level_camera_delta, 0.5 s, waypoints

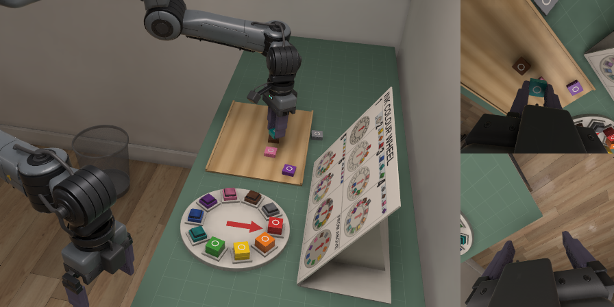R -197 684 515, 0 100 0, -53 0 -85, 94. L 142 765 1106, 0 100 0, 42 0 -91, 31. Base. Camera 1641, 1 61 79, 100 -2 0

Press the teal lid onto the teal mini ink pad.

R500500500 L402500334500499500489 B500500500
